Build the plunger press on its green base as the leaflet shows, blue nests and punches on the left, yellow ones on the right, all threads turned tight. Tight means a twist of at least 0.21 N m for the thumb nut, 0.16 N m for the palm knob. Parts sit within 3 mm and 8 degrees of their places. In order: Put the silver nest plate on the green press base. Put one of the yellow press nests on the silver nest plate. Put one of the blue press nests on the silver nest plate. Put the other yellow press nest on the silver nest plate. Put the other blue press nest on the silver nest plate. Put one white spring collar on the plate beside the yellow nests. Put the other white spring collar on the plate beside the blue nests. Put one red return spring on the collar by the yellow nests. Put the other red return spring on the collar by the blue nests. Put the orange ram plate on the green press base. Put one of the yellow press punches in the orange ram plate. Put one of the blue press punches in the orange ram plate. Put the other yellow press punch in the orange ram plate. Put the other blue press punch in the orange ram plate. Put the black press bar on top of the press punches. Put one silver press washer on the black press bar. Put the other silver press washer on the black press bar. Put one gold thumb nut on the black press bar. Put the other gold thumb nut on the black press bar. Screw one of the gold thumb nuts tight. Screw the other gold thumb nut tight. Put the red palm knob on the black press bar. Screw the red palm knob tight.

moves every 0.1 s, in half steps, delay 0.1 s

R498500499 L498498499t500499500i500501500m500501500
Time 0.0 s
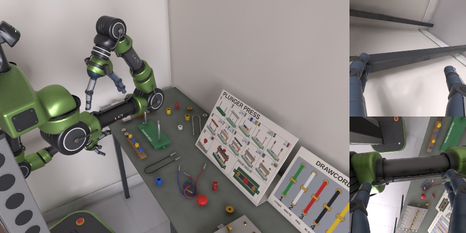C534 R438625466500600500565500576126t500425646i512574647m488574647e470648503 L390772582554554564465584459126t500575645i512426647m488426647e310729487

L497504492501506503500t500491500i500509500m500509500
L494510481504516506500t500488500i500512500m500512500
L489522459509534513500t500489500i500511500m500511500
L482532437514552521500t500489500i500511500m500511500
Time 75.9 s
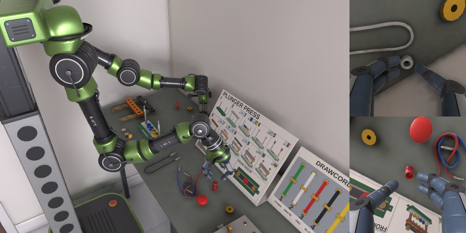C534 R537704444500600500407500536032t500475645i512524647m488524646e439678450 L537717574509599505519493598022t500520643i512480645m488480645e444641549

Lt500505502
L496506500
hold
hold
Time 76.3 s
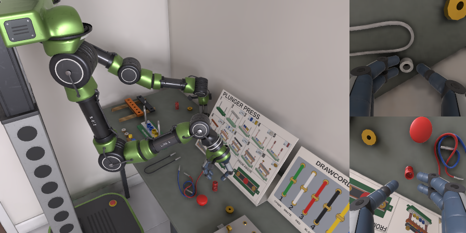C534 R537704444500600500407500536032t500475645i512524647m488524646e439678450 L537719574510599505519493598030t500524645i512478646m488477646e445639549

hold
Lt500495500i500504500m500504500
hold
Lt500495500m500504500
Lt500496500i500504500m500504500
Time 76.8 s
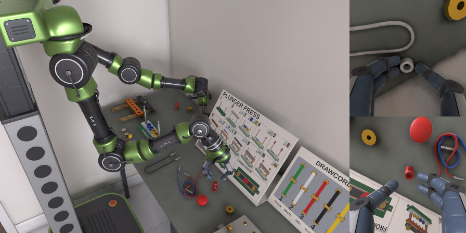C534 R537704444500600500407500536032t500475645i512524647m488524646e439678450 L537719574510599505519493598025t500521645i512480646m488479646e445639549

Lt500497500m500504500
Lt500499500i500499501m500500501
Lt500491496i500506498m500506498
Lt500482492i500513495m500513495
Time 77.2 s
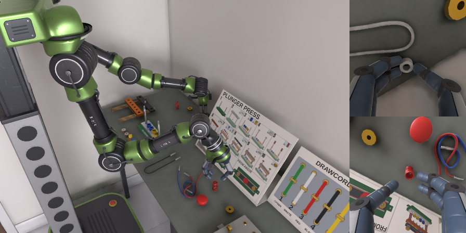C534 R537704444500600500407500536032t500475645i512524647m488524646e439678450 L537719574510599505519493598019t500518645i512482646m488482647e445639549

Lt500480491i500517494m500515494
Lt500484493i500516494
Li500517494
Li500516494
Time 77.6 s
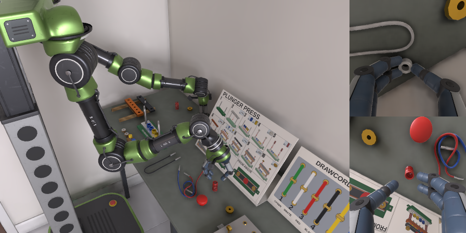C534 R537704444500600500407500536032t500475645i512524647m488524646e439678450 L537719574510599505519493598013t500514643i512482646m488484646e445639549

L492488499m500513495
L486468498500504500500t500486494m500512495
L469452492500508500500i500515494
L445446485500516500500
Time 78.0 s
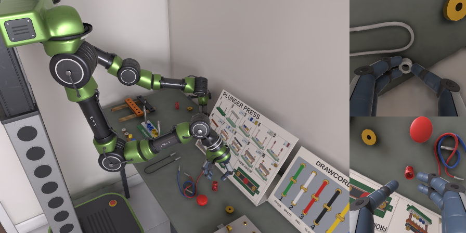C534 R537704444500600500407500536032t500475645i512524647m488524646e439678450 L536718574510599505520493598013t500514643i512483646m488484646e443642549

L424448479500522500500
L405448472500528500500
L391444469500534500500
L381442467500536500500
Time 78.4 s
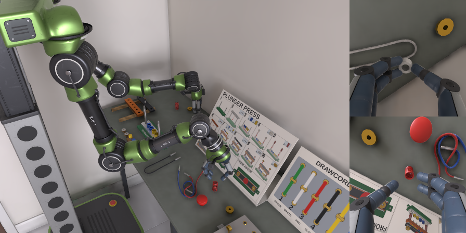C534 R537704444500600500407500536032t500475645i512524647m488524646e439678450 L526709571511599504530493595013t500514643i512483646m488485646e428658548

L377440465500538500500
L377440465500538502500
L378440463500538502500
L379440465500538502500
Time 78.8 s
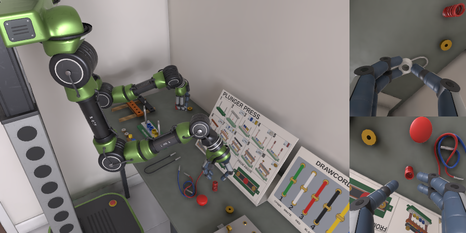C534 R537704444500600500407500536032t500475645i512524647m488524646e439678450 L506699565512599502550492586013t500514643i512483646m488485646e408670546

L379442465500538502500t500487495m500512496
L377442465500538502500
L377442465500538502500
L378442463500538502500
